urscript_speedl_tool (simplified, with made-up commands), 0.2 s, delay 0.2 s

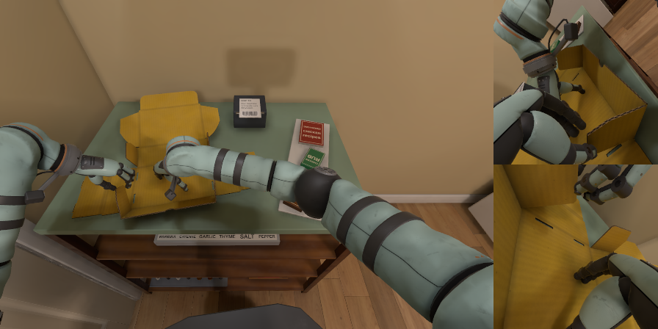R -214 524 379, 5 99 13, -88 -2 48, 81, tips 14 -9 102, 18 84 106, 4 89 105. L -313 450 314, -4 99 13, -94 0 -34, 21, tips 13 -23 105, 18 -56 106, 4 -56 106. Base. Camera 536, 1 76 65, 100 -1 0

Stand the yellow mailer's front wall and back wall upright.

right: speedl(in_tool([-0.017, -0.018, -0.082, 0.03, 0.00, 0.10]), a=5)
right: rq_move(22)
right: set_thumb([0.000, 0.000, 0.000])
right: set_index([0.000, 0.000, 0.000])
right: set_middle([0.000, 0.000, 0.000])
left: speedl(in_tool([-0.206, -0.020, 0.005, 0.04, -0.62, 0.12]), a=5)
left: rq_move(189)
left: set_thumb([0.000, 0.000, 0.000])
left: set_index([0.000, 0.000, 0.000])
left: set_middle([0.000, 0.000, 0.000])
set_base([0.000, 0.000, 0.00])
